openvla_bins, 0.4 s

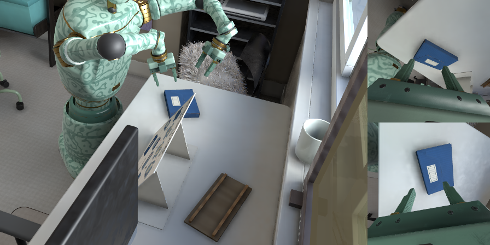R -76 -183 1621, 18 71 68, 97 -25 1, 70. L 87 -246 1713, -51 79 34, 48 60 -64, 70. Base. Camera 1065, 9 -75 -65

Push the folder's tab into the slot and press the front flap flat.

done
